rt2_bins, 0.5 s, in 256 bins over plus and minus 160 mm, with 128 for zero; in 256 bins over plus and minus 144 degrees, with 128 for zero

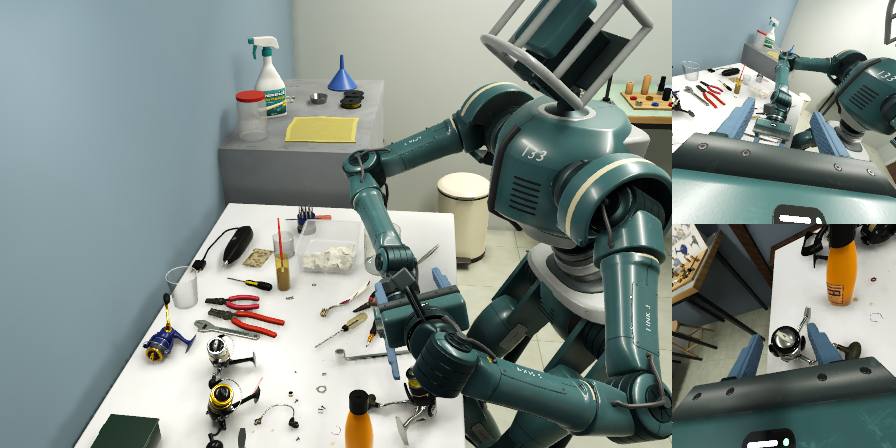R 378 197 854, 8 84 -53, 95 -22 -22, 62. L 419 250 1076, -13 -98 -13, -98 11 19, 78. Base. Camera 691 967 1609, -19 -85 -49, -97 23 -2

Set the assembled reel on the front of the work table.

0 126 101 158 128 128 128 111 128 128 128 128 128 128 75 128 128 128
